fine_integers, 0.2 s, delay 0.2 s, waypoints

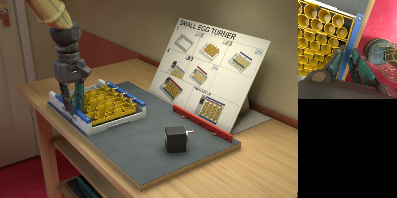R 622 -362 78, 0 0 -100, -95 33 0, 19. Camera -108 -1208 573, 73 56 -40, 60 -80 -2
62230,-36208,7778,18199,-25551,11,1932

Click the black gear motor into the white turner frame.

62230,-36303,9096,18173,-25573,-32,1930
